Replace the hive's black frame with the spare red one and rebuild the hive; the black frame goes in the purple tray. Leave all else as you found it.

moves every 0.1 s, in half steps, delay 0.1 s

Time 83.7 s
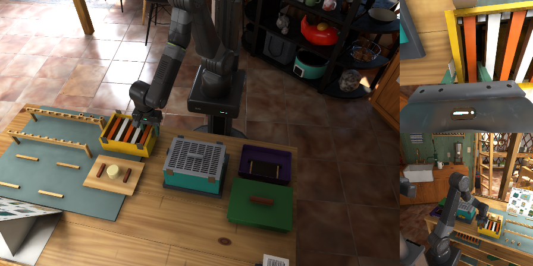C550 R444742449500600500402500522041e489611486

R502500501
R502508501
R502514501
R502516501
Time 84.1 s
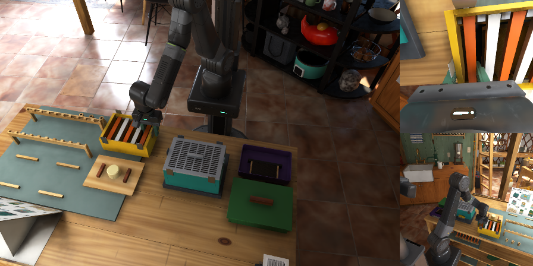C550 R444744449500600500402500522041e488611484

R502516501
hold
hold
R504500502
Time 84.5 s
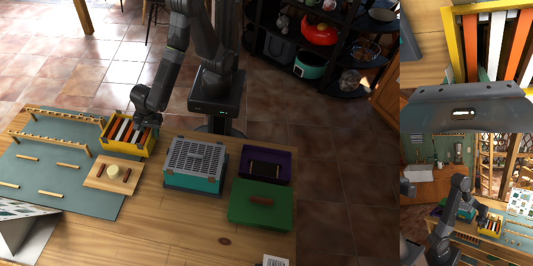C550 R444746449500600500402500522042e487612483

hold
R502500501500500500460
R502500501500500500460
R502500501500500500460
hold
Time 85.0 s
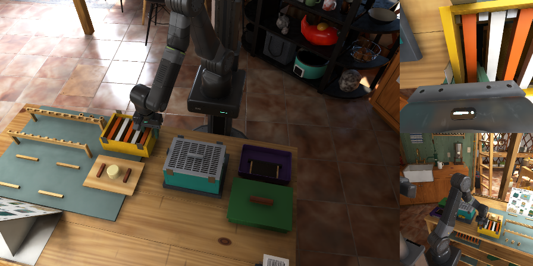C550 R444746449500600500402500522039e487613483

hold
R502498501
R502492501
R502474501
R502450501
R508420497
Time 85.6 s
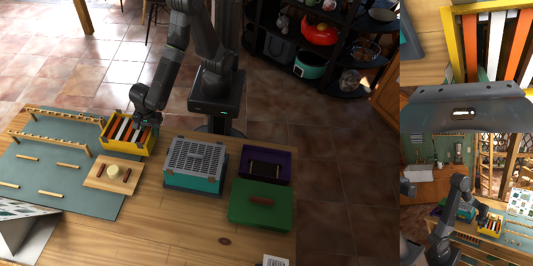C550 R445741449502600500402501522039e489610486

R518400491
R534396481
R545402471
R561414463
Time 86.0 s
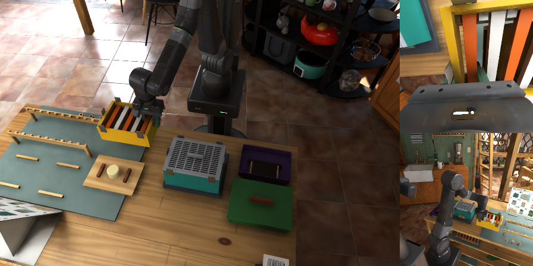C550 R451720445501600500403501522039e500604498

R571426455
R581442449
R587454445
R590464444
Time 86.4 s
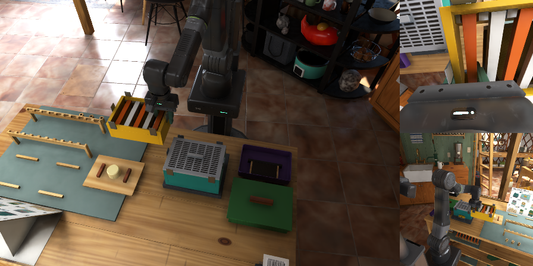C550 R469707434501600501402500522039e509601502

R591472442
R594480441499500502500
R595486440
R595492440
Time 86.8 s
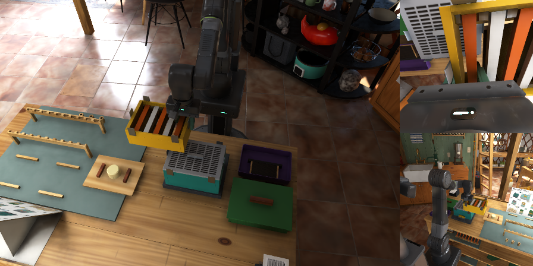C550 R489703421500600501403500522039e514602499

R594496441
R593502443
R586510447
R564520460
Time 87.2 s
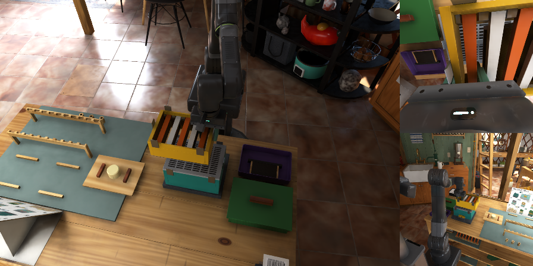C550 R509704408500600501403500522039e520605490

R538526477
R515522492
R503512499498500504500
hold
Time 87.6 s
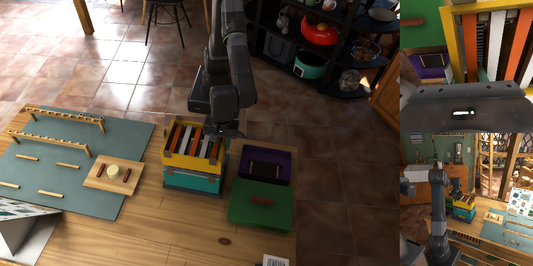C550 R514709405500600500402500522039e522606486

R499498502
hold
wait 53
R497500501
R496506500
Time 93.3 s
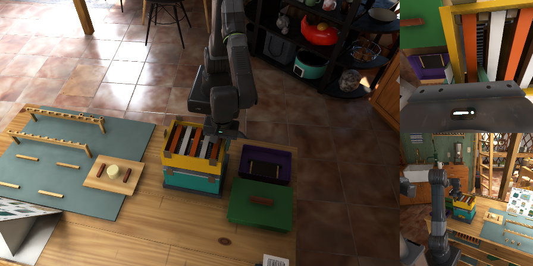C550 R514709405500600500402500522039e522607486

R496516500
R497522501
R498520504
R499512502
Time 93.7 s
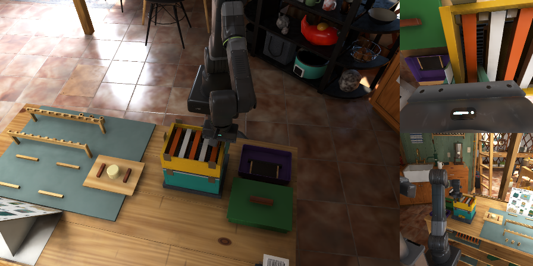C550 R514714404500600500403500522039e522608483

R499504502
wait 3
R498498504
R496498504
hold
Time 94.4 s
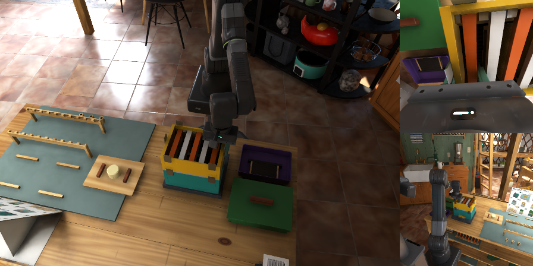C550 R514715404500600500402500522039e522608483

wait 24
R498498504499500502510
R498498504499500502504
R498488504
R497460501
R497426501
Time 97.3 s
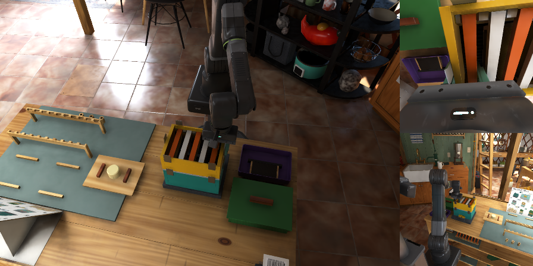C550 R513714405500600500402500522043e522607485

R499408502
R498406504
R495418502
R481438502
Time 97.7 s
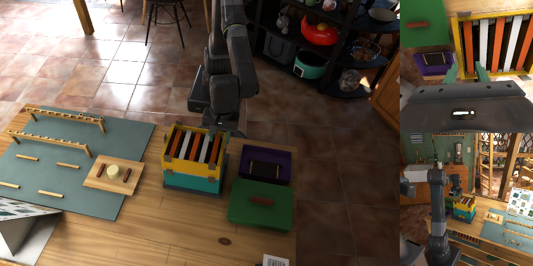C550 R513694405499600499402499522043e521604492

R451462500
R421480497
R402494496
R394502497
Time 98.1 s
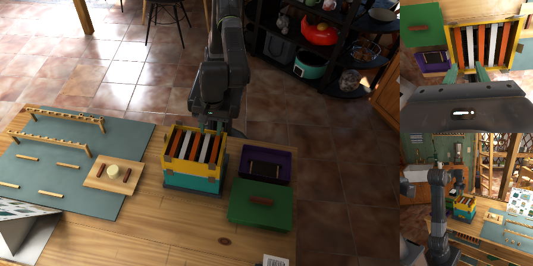C550 R500687404499600500402499522043e516604492

R394506497
R396510498500500500500
R396514498
R396518498
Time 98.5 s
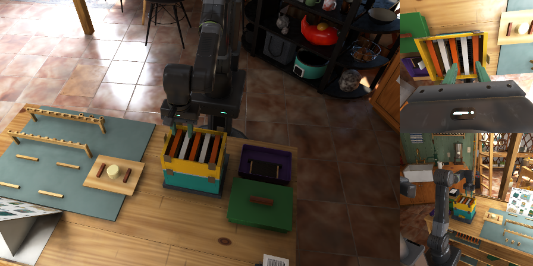C550 R477689403500600500402500522043e508607486

R396522498
R399526497
R401534498
R405542498500500500500
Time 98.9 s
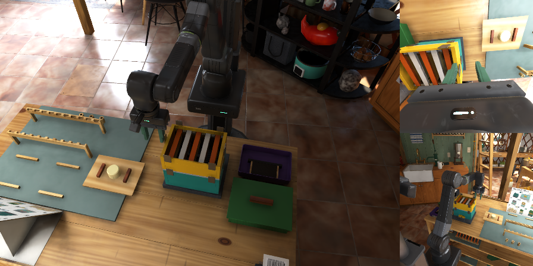C550 R454695402500600500402500522043e498612478

R410550498
R417560497
R429572499
R442582500
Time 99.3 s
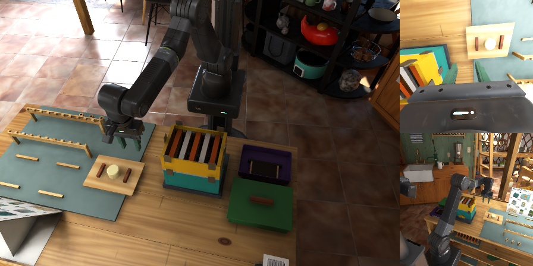C550 R434707401501600500402501522043e487620470

R458590499
R475590501
R490576502
R499554502
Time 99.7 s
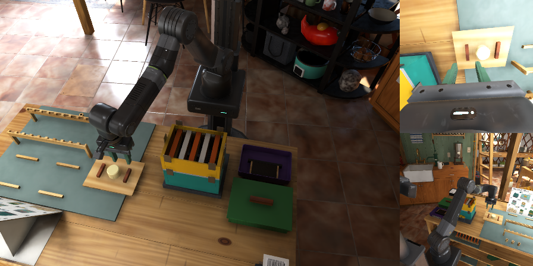C550 R425727401501600500402501522043e480628463

R502528501
R504512502
hold
hold
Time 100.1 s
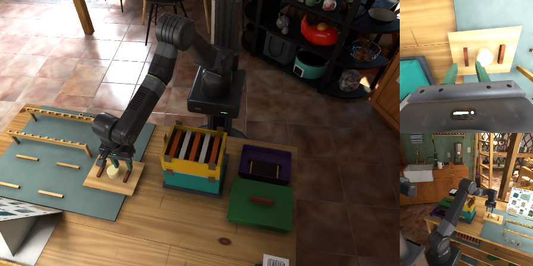C550 R425733401500600500402500522043e479630462

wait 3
R504498502
hold
hold
R502498501500500500483
hold
hold
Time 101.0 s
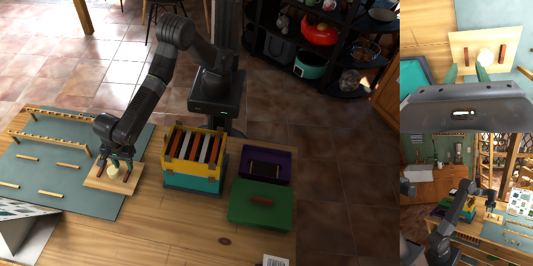C550 R426733401500600500402500522042e479630462

hold
hold
hold
hold
R502514501
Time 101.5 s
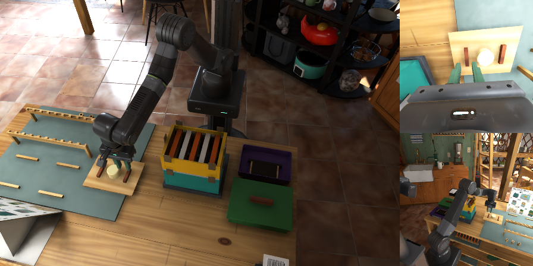C550 R426733401500600500402500522026e479630462

R502538501
R502552501
R502552501
R502542501
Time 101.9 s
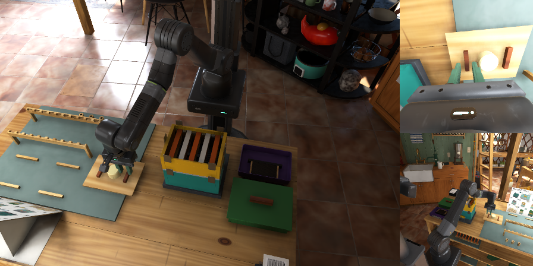C550 R426745401500600500402500522026e477634458

R504530502
R504518502
hold
hold
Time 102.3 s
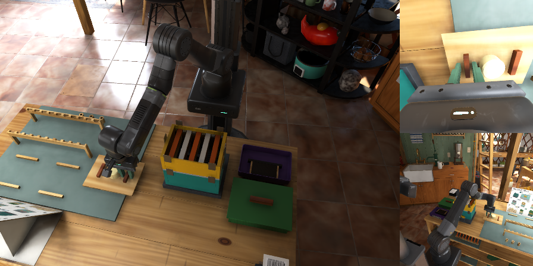C550 R426748401500600500402500522026e477636457

R502496501500502500474
hold
hold
R501500503
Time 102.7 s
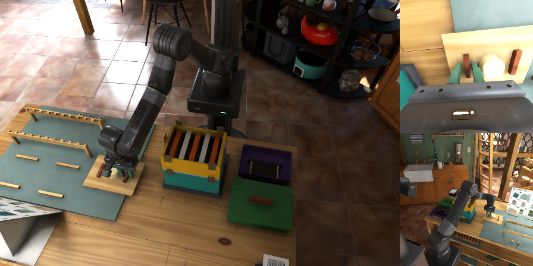C550 R426748401500600500403500523011e477636457

hold
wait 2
R501488503
R501474503
R502450501
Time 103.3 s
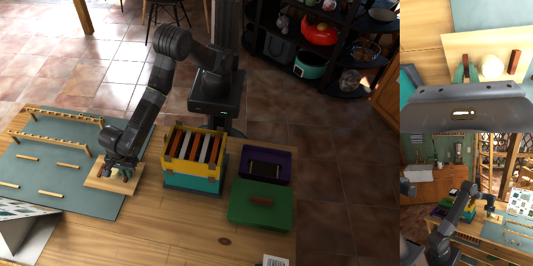C550 R426747401501600500403501523011e477635458

R504428500
R508410502
R513396502
R520390501
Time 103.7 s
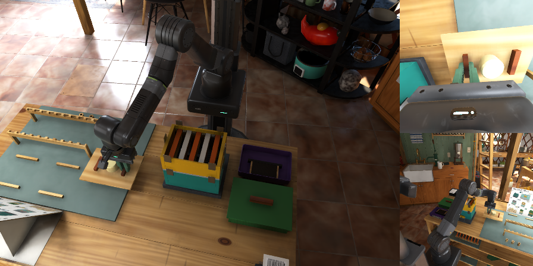C550 R427730401501600500403501523011e481627464

R527392500
R538396501
R547400501
R557406502
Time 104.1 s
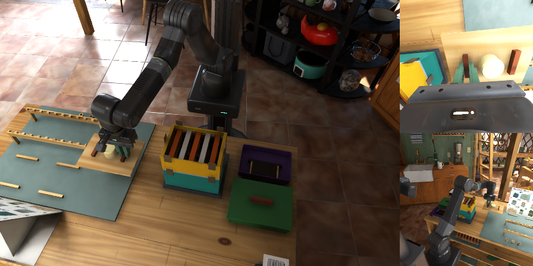C550 R433707401501600500403501523011e489619471

R569414501
R581426502
R591438500
R598452500500498500500
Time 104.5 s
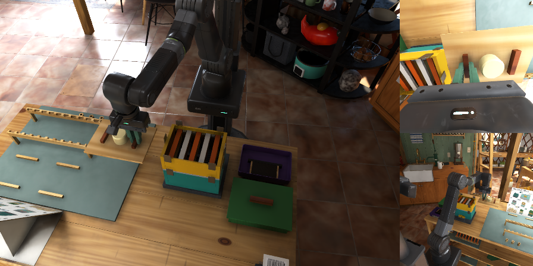C550 R449690400500600500403500523011e499612478

R605464500
R608478502
R608488502
R608496502
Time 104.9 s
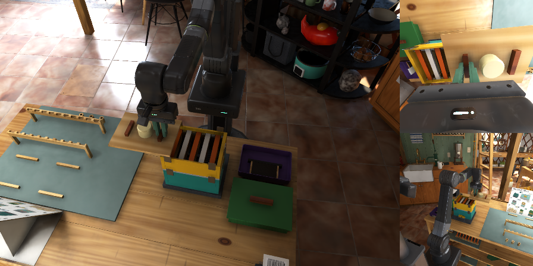C550 R472683400500600500402500522011e509607485

R609502500
R606510501
R602516501
R580522501
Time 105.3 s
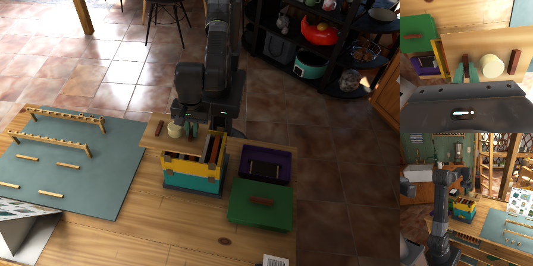C550 R499686400500600500402500522011e517605488

R550530502
R521526502
R505514503
R499504502
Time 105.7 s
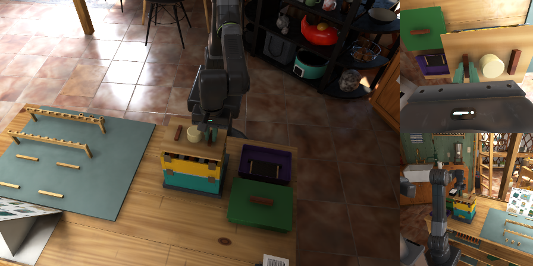C550 R506691400501600500402501522011e519606487

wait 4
R498498504
hold
R498498504
hold
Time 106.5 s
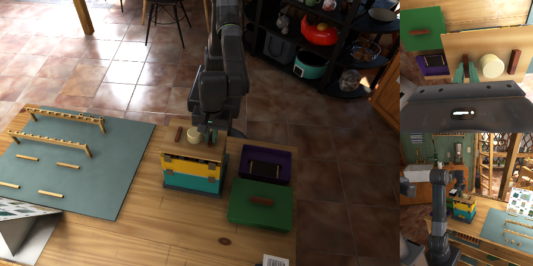C550 R506692400501600500402501522011e519606487

hold
R498500504
R498506504
R500514504
R501520503
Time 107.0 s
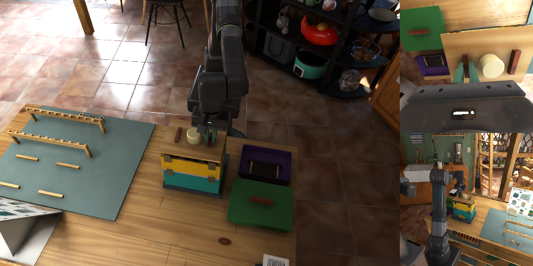C550 R506694400501600500402501522011e519606487

R499520502
R499518502
R501514503
R501508503
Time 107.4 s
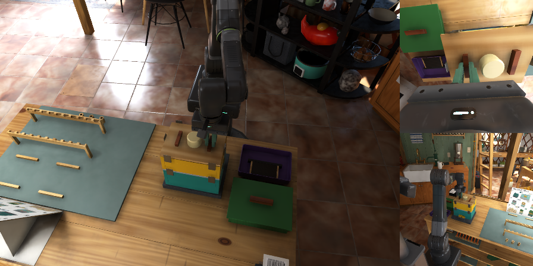C550 R506698400500600500402500522011e519607485

hold
R499502502500502500500
hold
hold
R499498502500500500500
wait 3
R501498503500500500515
hold
hold
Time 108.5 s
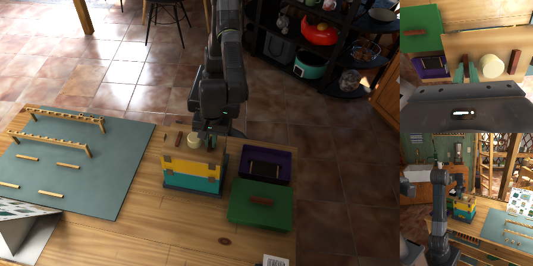C550 R506698400500600500402500522011e519607485

hold
hold
hold
R499488502
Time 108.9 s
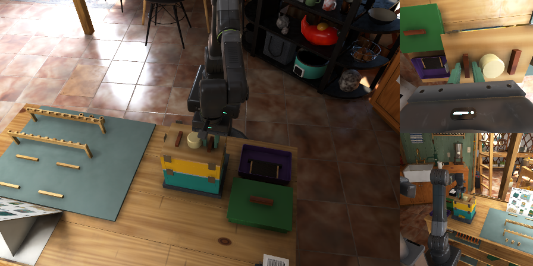C550 R506698400500600500402500522026e519607485

R498460504
R504442502
R515446492
R533468478
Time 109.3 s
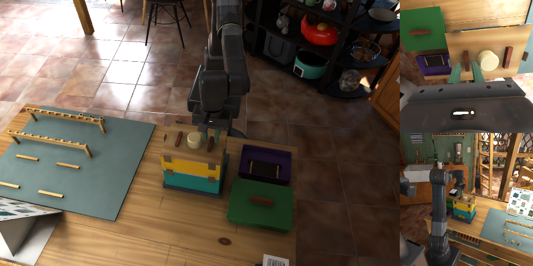C550 R507688399500600500402500522026e519606487

R557500461
R574526450
R578542445
R578550445
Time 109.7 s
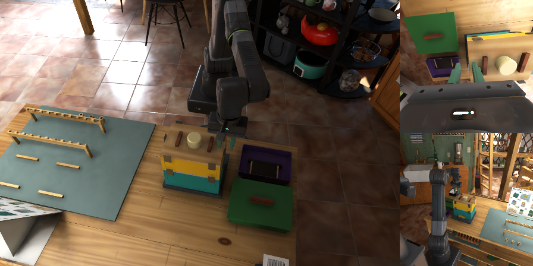C550 R522692388500600501402500522026e525611478

R578554447
R575558448
R571562450
R568566453
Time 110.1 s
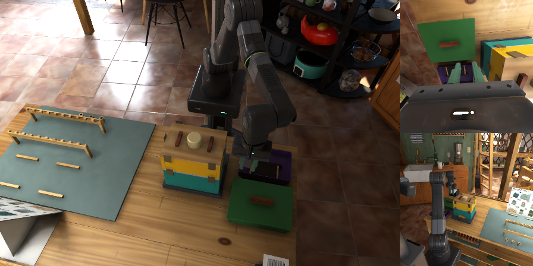C550 R539706376500600501402499522026e534620464

R562574457
R548576466
R528568480
R509552495
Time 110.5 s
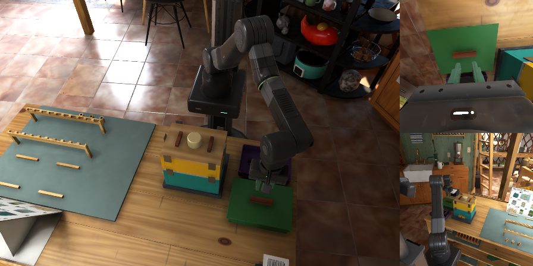C550 R550722368500600501402499522026e540630454

R501530503
R499512502
hold
hold
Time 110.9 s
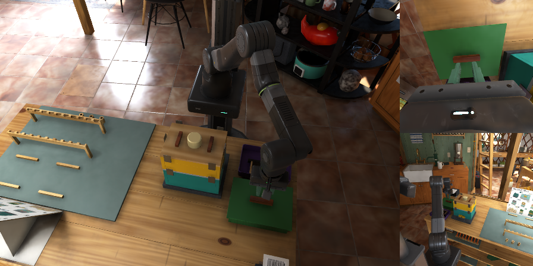C550 R550727368500600500402500522026e541632453

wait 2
R498498504500500500540
R498498504500500500540
R499498502498500499540
R499498502498500499540
R498498504500500500540
R498498504500500500540
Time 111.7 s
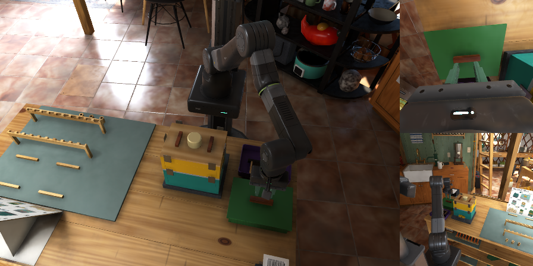C550 R550727368500600500402500522066e541632453

R499498502500500500530
hold
hold
hold
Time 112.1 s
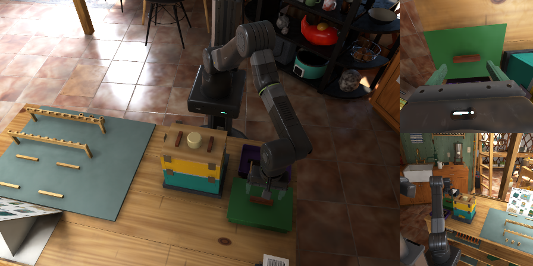C550 R550727368500600500402500522096e541632453

R499500502
R496524503
R496554503
R497560501
R499546502
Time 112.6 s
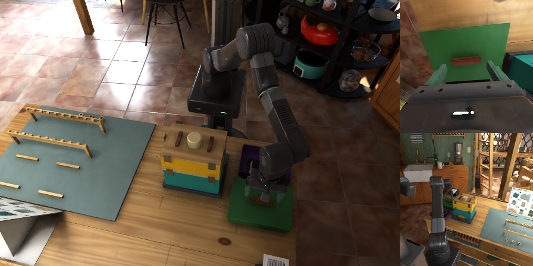C550 R550735368500600500402500522096e541635450

R498524504
R498506504
hold
hold
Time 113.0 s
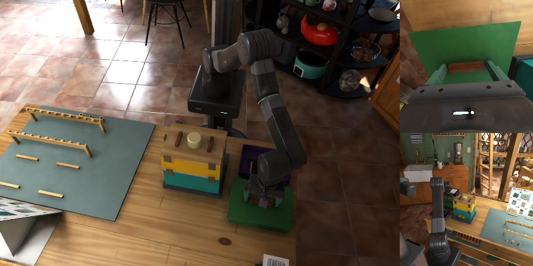C550 R550739368500600500402500522096e542636449

R499498502500500500460
R499498502500500500460
R499498502500500500460
R498498504500500500460
R498498504500500500490
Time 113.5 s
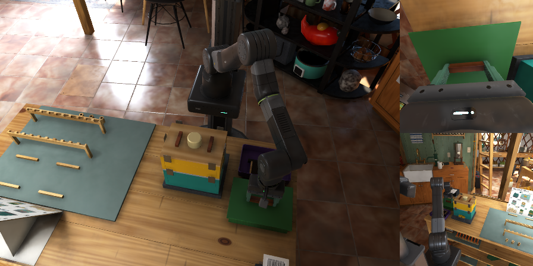C550 R550739368500600500402500522080e542636449

R498498504500500500490
R499490502500500500490
R499470502
R497442501
R496414503
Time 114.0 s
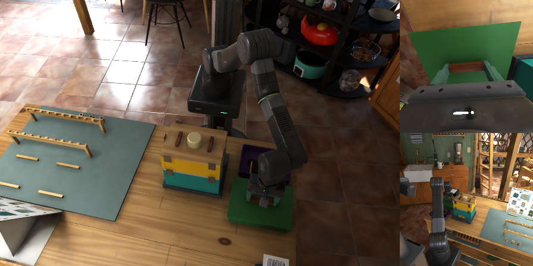C550 R550736368500600501402500522080e541634451

R496398503
R496392503
R496392504
R493392505
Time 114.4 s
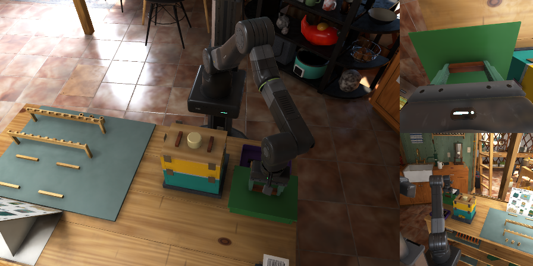C550 R549711368500600500402500522080e539627457

R490392506
R487392509
R483394512
R476398517
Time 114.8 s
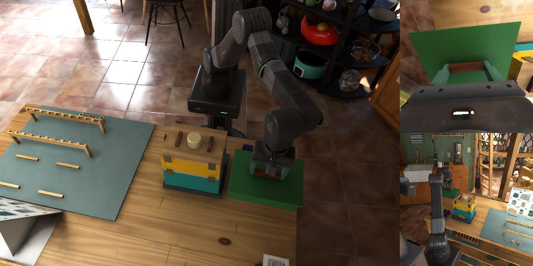C550 R547690369500600500402500522080e537623462

R467410522
R455434529
R441454538
R426460546
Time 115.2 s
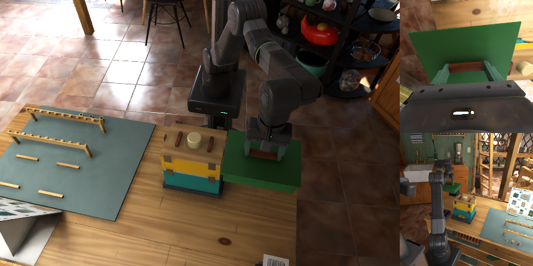C550 R539673374500600500402500522080e532617468

R416462552
R413466555
R412470557
R410474556
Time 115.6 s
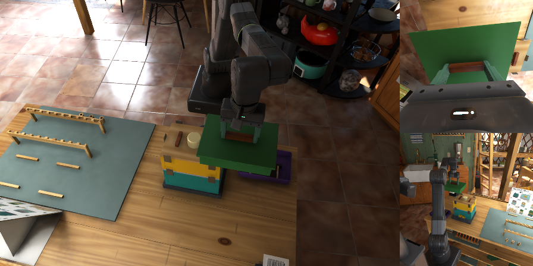C550 R521666385500600500402500522080e523609480

R410484556
R412498557
R418518553
R431544544
